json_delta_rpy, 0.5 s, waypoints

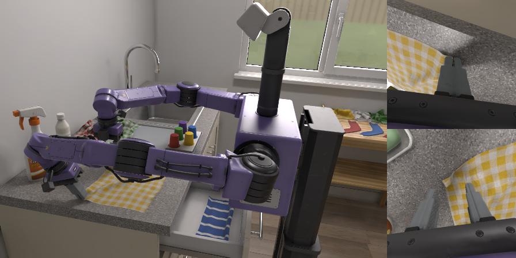R 594 -36 982, 0 0 -100, -100 2 0, 45. L 604 157 934, -34 -27 -90, 94 -1 -35, 2. Base. Camera 97 902 1555, 17 -90 -41, -98 -21 4

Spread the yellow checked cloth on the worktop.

{"right": {"position": {"x": 1.6, "y": 15.6, "z": -7.7}, "grip": 0.09}, "left": {"position": {"x": 0.3, "y": 0.0, "z": -0.3}, "grip": 0.00}, "base": {"forward": -0.2, "left": 0.0, "turn_left": 0.0}}
